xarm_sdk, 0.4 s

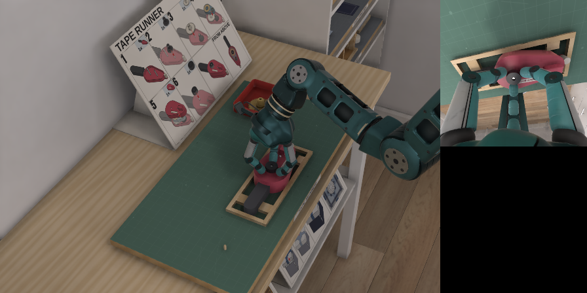R 497 31 73, 0 -1 -100, -45 -89 1, 29, tips 0 -23 152, 20 11 151, -20 11 152. Camera -172 821 1098, 53 -50 -68, -71 -70 -3
arm.set_servo_cartesian([496.8, 30.9, 72.9, 179.6, -0.2, -26.7])
arm.set_gripper_position(168)
arm.move_thumb(0.0, -23.3, 151.6)
arm.move_index(19.7, 11.4, 151.4)
arm.move_middle(-19.7, 11.4, 151.9)

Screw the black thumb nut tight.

arm.set_servo_cartesian([497.2, 31.1, 73.1, 180.0, 0.0, 18.7])
arm.set_gripper_position(127)
arm.move_thumb(0.0, -18.2, 152.7)
arm.move_index(16.7, 9.9, 152.3)
arm.move_middle(-18.1, 10.0, 152.6)
